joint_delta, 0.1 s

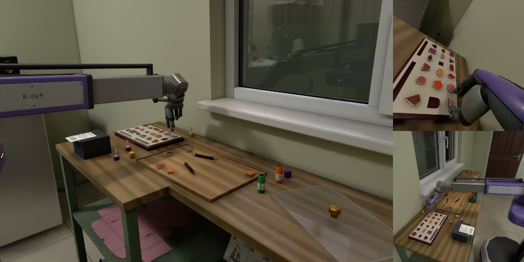R joints -22 85 247 36 -65 -67, 731 396 69, 2 4 -100, 19 98 4, 27, tips 15 26 122, 24 68 123, 6 68 123, -8 31 78, -18 32 70. Torso joints 584. Base. Camera 307 -787 429, 40 87 -29, 90 -43 -3

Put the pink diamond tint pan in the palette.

R541504483506477483499t500501500i499501500m500500501r500500499l500500501 B500500500
